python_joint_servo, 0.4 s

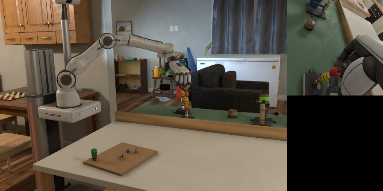R joints -40 44 62 -61 78 61, 705 385 164, -1 -2 -100, 87 -49 0, 10, tips 25 43 154, 25 86 157, 9 62 94, -14 59 84, -31 57 76. Torso joints 522. Base. Camera 1377 -1389 535, -47 86 -21, 88 47 -3
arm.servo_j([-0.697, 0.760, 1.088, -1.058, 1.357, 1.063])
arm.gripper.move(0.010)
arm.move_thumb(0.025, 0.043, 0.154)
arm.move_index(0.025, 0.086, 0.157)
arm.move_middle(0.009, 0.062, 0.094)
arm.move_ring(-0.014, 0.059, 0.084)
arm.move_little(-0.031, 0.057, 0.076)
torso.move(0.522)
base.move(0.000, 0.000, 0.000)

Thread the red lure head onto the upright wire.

arm.servo_j([-0.694, 0.745, 1.128, -1.042, 1.304, 1.087])
arm.gripper.move(0.000)
arm.move_thumb(0.024, 0.046, 0.154)
arm.move_index(0.026, 0.083, 0.155)
arm.move_little(-0.030, 0.057, 0.076)
